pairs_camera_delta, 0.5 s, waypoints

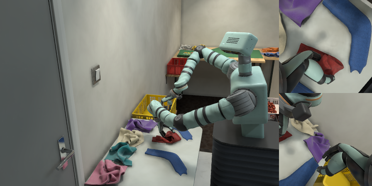R 178 115 1810, 3 93 36, -98 -5 21, 27, tips 13 20 104, 18 59 105, 3 59 105. L 197 257 1658, 80 57 -17, 42 -74 -52, 35, tips 13 -15 104, 17 -63 105, 3 -63 105. Base. Camera 997, -3 -93 -36

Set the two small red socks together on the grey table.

R: position x=+0 y=+0 z=+0 grip=+1 thumb thumb_x=+0 thumb_y=+1 thumb_z=+1 index index_x=+0 index_y=+0 index_z=+0 middle middle_x=+0 middle_y=+1 middle_z=+0 | L: position x=-43 y=-31 z=+2 rotation rx=+2.9 ry=-3.5 rz=+6.0 grip=-1 thumb thumb_x=+0 thumb_y=+0 thumb_z=+0 index index_x=+0 index_y=+0 index_z=+0 middle middle_x=+0 middle_y=+0 middle_z=+0 | base forward=+0 left=+0 turn_left=+0.0
